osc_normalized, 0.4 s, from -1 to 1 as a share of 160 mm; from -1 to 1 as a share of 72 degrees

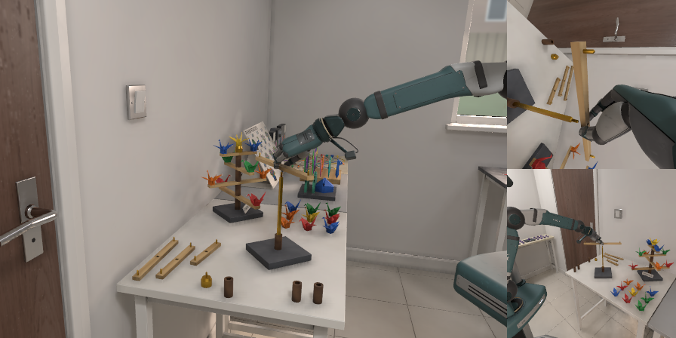R 426 537 273, 71 15 -68, -20 98 0, 7, tips 15 32 125, 16 62 126, 6 44 67. Base. Camera -551 899 506, 94 -27 -23, -27 -96 3

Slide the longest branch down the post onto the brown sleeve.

[0.002, -0.006, -0.090, 0.007, 0.000, -0.007, 1.00, 0.000, 0.000, 0.000, 0.000, 0.000, 0.000, 0.000, 0.000, 0.000, 0.000, 0.000, 0.000]
